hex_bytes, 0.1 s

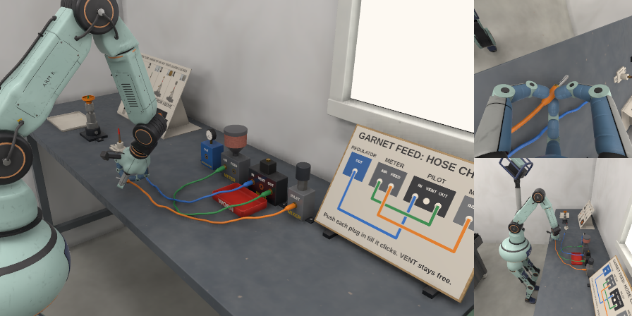R -348 643 1238, -44 82 37, 24 -29 93, 12, tips 0 -15 132, 11 5 131, -12 8 132. Base. Camera 1533, 0 42 91, 100 0 0

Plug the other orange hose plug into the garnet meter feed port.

7FF8137D57E4813822FFF8008008008008008008067F27FA800800800
